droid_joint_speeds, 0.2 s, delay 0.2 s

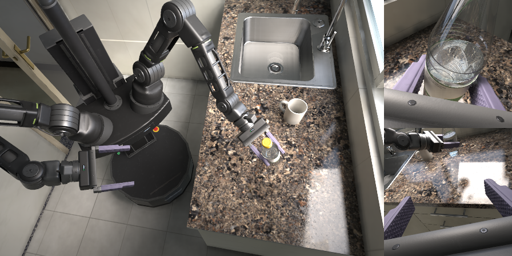R joints -56 -26 -53 132 32 44 95, 419 -74 265, 33 86 -39, 91 -40 -11, 110. L joints 16 14 -3 120 -3 -22 141, 648 369 132, 88 13 -46, -2 -95 -30, 59. Torso joints 538. Camera 811 -9 1001, -45 21 -87, 57 81 -10

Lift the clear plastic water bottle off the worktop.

[-0.23, 0.58, 0.39, -0.26, 0.26, -0.25, 0.43, 0.00, 0.15, -0.20, -0.02, 0.19, -0.44, -0.12, -0.05, 0.49, 0.000]
